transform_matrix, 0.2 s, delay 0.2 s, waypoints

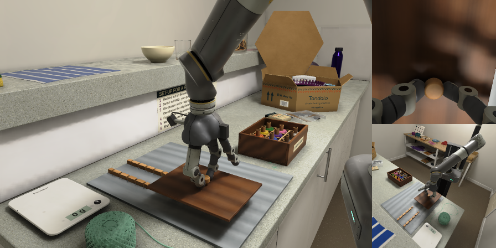R 467 -57 88, -2 -8 -100, -27 -96 8, 18, tips 0 -22 176, 30 110 169, 0 19 178, -30 107 171. Base. Camera 285 567 442, 33 -89 -31, -94 -35 -1
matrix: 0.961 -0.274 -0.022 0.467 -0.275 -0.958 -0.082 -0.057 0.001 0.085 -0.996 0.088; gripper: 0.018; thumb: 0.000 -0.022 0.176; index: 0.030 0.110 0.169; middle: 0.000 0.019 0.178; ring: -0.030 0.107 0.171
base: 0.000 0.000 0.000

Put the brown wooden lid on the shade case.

matrix: 0.961 -0.274 -0.025 0.462 -0.275 -0.958 -0.082 -0.070 -0.002 0.086 -0.996 0.136; gripper: 0.004; thumb: 0.000 -0.004 0.168; index: 0.030 0.103 0.173; middle: 0.000 -0.010 0.164; ring: -0.030 0.108 0.170
base: 0.000 0.000 -0.001
